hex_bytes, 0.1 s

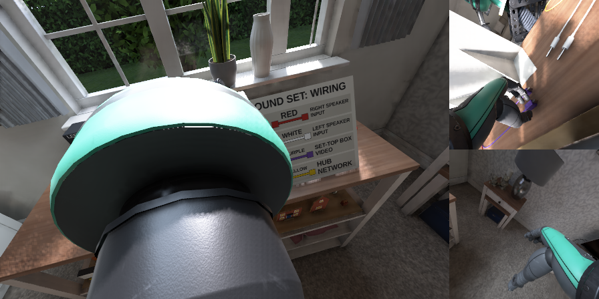R 467 262 -13, 0 100 0, 97 0 23, 96, tips 15 -12 123, 21 106 124, 4 106 125, -13 107 122, -28 104 102. L -20 488 599, 28 96 0, -20 5 98, 22, tips 15 -28 125, 24 -66 125, 6 -66 125, -10 -40 67, -21 -39 60. Base. Head 77 41. Camera 520, -10 67 73, 99 14 0

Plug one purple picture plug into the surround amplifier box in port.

80080080080080080000080080080080080080080080080080080080080080080080F805833800800800C46800800800800800800800800800800800800800800800800800800800800
